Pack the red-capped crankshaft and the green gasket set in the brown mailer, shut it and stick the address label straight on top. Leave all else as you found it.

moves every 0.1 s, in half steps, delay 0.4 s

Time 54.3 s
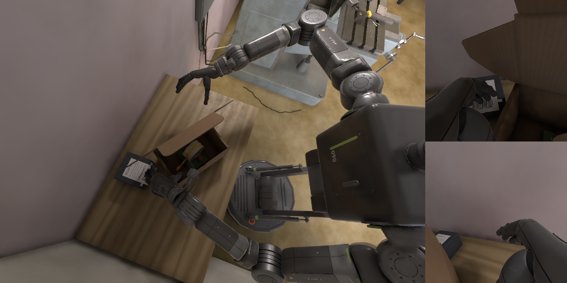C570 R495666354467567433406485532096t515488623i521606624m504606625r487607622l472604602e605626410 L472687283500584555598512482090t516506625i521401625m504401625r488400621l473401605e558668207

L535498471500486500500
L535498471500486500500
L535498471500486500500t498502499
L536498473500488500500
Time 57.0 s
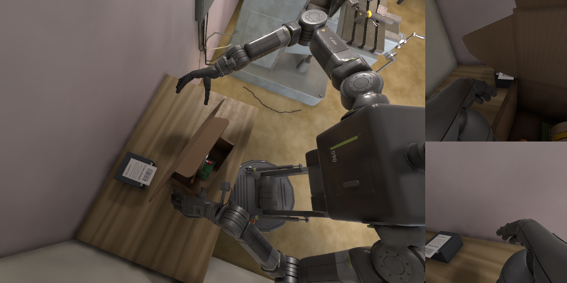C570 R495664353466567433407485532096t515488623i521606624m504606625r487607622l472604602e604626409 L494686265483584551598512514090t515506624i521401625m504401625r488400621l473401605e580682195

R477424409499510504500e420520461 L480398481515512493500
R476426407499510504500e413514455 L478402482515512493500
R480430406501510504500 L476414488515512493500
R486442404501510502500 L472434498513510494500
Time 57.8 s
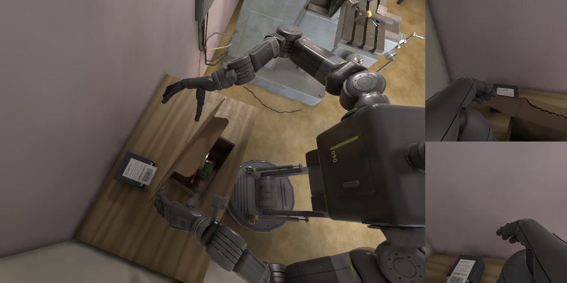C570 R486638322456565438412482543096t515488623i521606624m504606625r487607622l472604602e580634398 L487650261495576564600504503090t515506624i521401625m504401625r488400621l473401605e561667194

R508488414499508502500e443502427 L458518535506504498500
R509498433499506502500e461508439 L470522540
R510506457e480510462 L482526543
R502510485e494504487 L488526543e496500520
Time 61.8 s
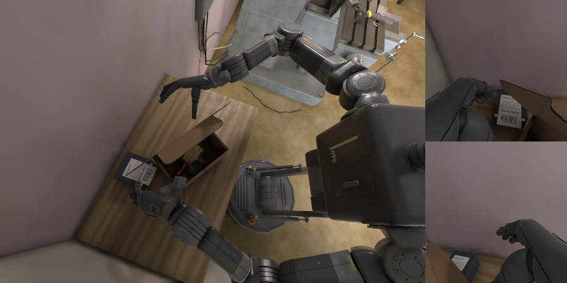C570 R485646331461569439409481537096t515488623i521606624m504606625r487607622l472604602e586632402 L468658268493581559599500512089t515505624i521401625m504401625r488400621l473401605e551657199

R535536554498496499500 L505500494
R522522531
hold
hold
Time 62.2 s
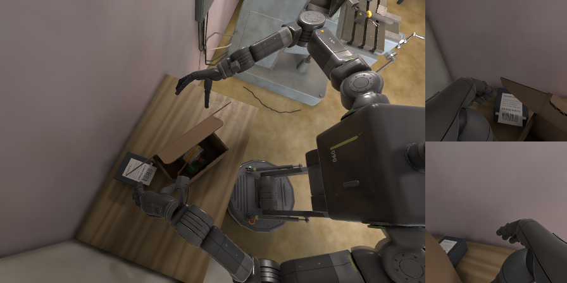C570 R496658348464568436407483534096t515488623i521606624m504606625r487607622l472604602e605626410 L470659268493581558599500513089t515505624i521401625m504401625r488400621l473401605e552658198

hold
hold
R501496502500502500500 L505514509497508503500
R498496507501506498500 L506532521496516507500
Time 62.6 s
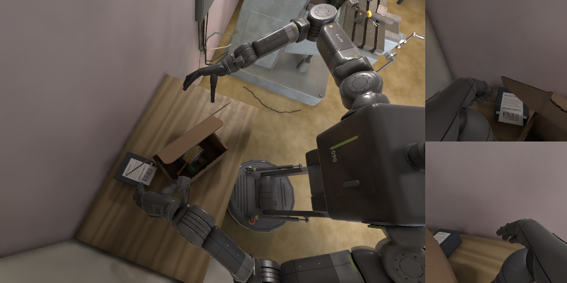C570 R501664356466567435407484532096t515488623i521606624m504606625r487607622l472604602e611622411 L470659267492581558599500514089t515505624i521401625m504401625r488400621l473401605e552658198

R495498512503512497500 L508552535495526510500
R493496512505516496500 L508562539495532512500
R493496512505518496500 L508568539495530512500
R493494512505516496500 L507566531497524511500
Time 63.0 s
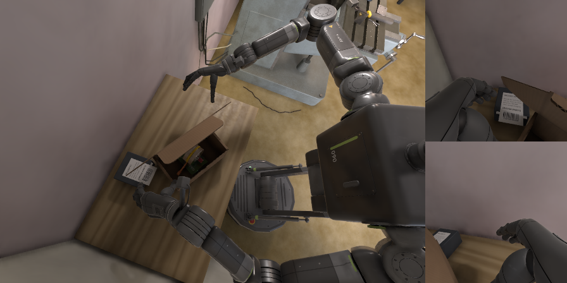C570 R501664356466567435407484533096t515488623i521606624m504606625r487607622l472604602e611622411 L470660268492582557599501512089t515505624i521401625m504401625r488399621l473401605e552659198

R493494512506514498500 L508564521498516507500
R495494510504512499500 L504556507
R496496507504510499500 L508550500
R498498507503510497500 L513542494501496502500
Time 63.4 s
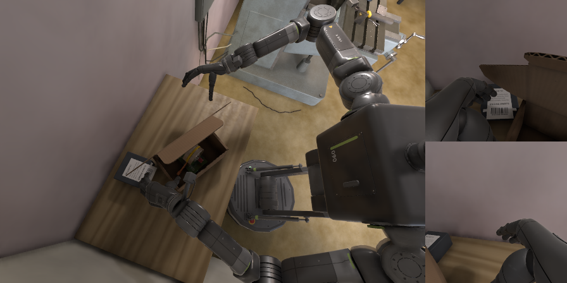C570 R500664359461570440410486541096t515488623i521606624m504606625r487607622l472604602e611623411 L471672275497584555599508492089t515505624i521401625m504401625r488400621l473401605e555662200

R498498507503508497500 L523526487501492502500
R497496505501508498500 L534510481500490500500e527520477
R497496505502506499500 L539500478500488500500e527518473
R499496502502506499500 L539500478500488500500
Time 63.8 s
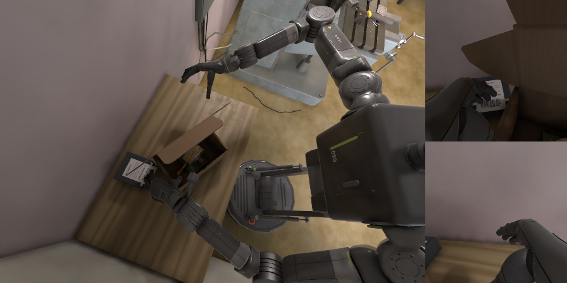C570 R498663362457572446414486549096t515488623i521606624m504606625r487607622l472604602e610624411 L472685278499584554598511485089t515505624i521401625m504401625r488400621l473401605e558666201

R499496502502506499500 L539498478500486500500
R499496502502506499500 L539498478500488500500
R497496505504506499500 L539498478500488500500t500502499
R497496505504506499500 L539498476500488500500
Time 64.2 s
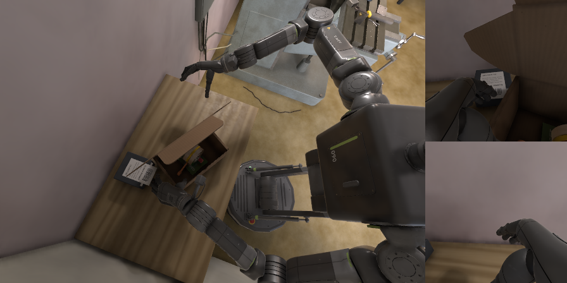C570 R497663364456574449416487553096t515488623i521606624m504606625r487607622l472604602e609624411 L478688275495584554599512491088t515504625i521401625m504401625r488400621l473401605e563671197

R499496504502506499500 L539498478500488500500
R499496504501506498500 L539498478500488500500t499502500
R499498504501508498500 L539498478500488500500
R497496505502508499500 L541498477500488500500
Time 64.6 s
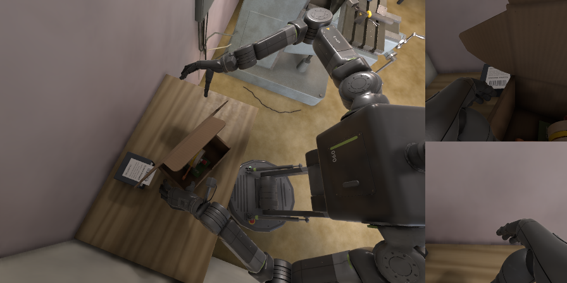C570 R496663365454575452419486556096t515488623i521606624m504606625r487607622l472604602e608625410 L485688271490584553599512500089t515505625i521401625m504401625r488400621l473401605e570675194

R497498503502506499500 L541500477500488500500
R497496503504506499500 L536496481500488500500
R497496505503506497500e494496500 L523480487500490500500
R497496505502508499500 L508458493
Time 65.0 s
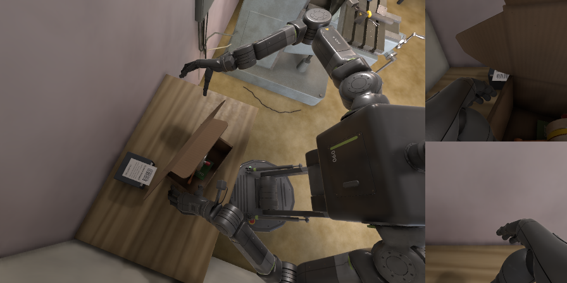C570 R496663367453576455421487560096t515488623i521606624m504606625r487607622l472604602e608625410 L492688267485584552599512509090t516506624i521401625m504401625r488400621l473401605e577678191

R496498507502508499500 L500442494502498501500
R495500506501508498500 L504432486505498503500t500499500
R495496506503508497500 L519426465509494508500e502488472
R495496506503508497500 L536426445510490514500e524490453
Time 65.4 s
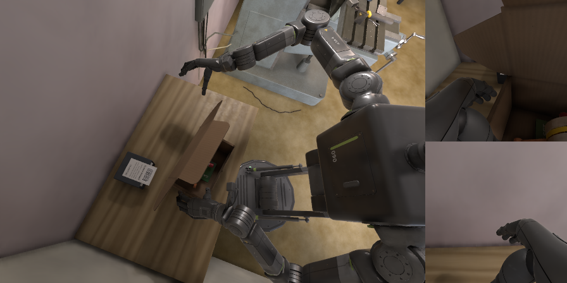C570 R495663368452577458424486563096t515488623i521606624m504606625r487607622l472604602e606626410 L499687263481584550598512517090t515506624i521401625m504401625r488400621l473401605e582681189

R497496503504508499500 L538440445510492514500
R499496502502506499500 L530456460507494510500
L515476479
L506490492
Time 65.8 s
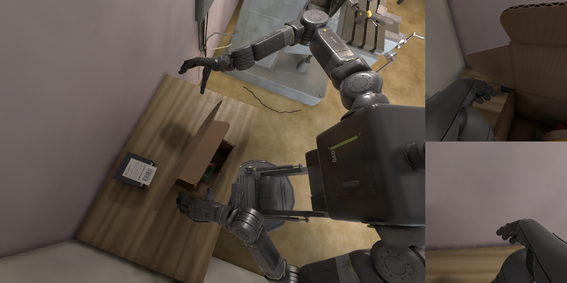C570 R494663370451579463428486568096t515488623i521606624m504606625r487607622l472604602e604627409 L501672259476581553596515522090t515506624i521401625m504401625r488400621l473401605e582678185

hold
hold
hold
hold
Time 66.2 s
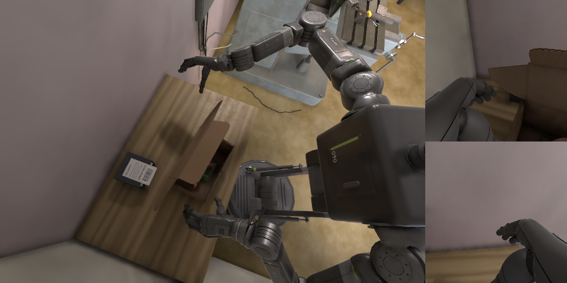C570 R493662371450579465430486570096t515488623i521606624m504606625r487607622l472604602e604627409 L506664252468577555594520526090t515506624i521401625m504401625r488400621l473401605e585678181

hold
L499500498
hold
L499500496
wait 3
B498500495
